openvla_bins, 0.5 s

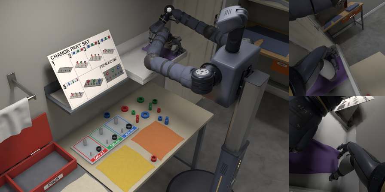R 76 -382 2096, -13 73 68, -73 39 -56, 79, tips 9 -11 123, 21 101 125, 4 64 125, -8 25 91, -19 31 89. L 214 -275 2044, 7 83 56, -65 46 -61, 31, tips 21 -44 81, 21 -88 125, 4 -92 125, -10 -40 66, -23 -38 59. Base. Camera 1431, 4 -79 -62

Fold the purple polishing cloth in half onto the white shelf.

139 122 128 128 121 120 210 128 128 128 128 128 128 128 128 128 128 129 122 129 128 122 112 112 96 138 126 131 83 128 128 128 128 128 128 128 128 128 128 128 128 128 128 128 128 128 128
